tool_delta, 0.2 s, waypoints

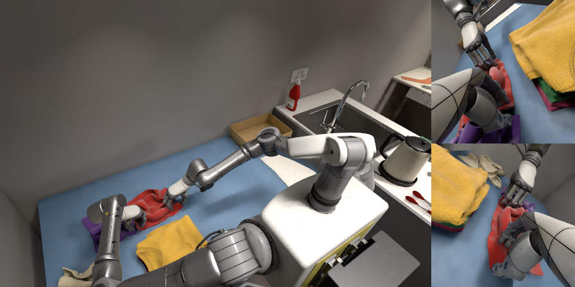R -131 1054 743, -3 100 -1, -93 -3 -37, 40, tips 14 23 134, 25 79 135, 7 79 135, -11 80 131. L -296 1054 622, 0 100 1, -75 1 -67, 20, tips 16 -32 134, 25 -69 135, 7 -69 135, -12 -68 132. Base. Camera 1081, 4 66 75, 100 -5 0

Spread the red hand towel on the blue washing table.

R500500503500500500501t500499500i500501500m500499500r500499500 L500500500500500500487t501494500i500508500m500506500r500507500 B500500500
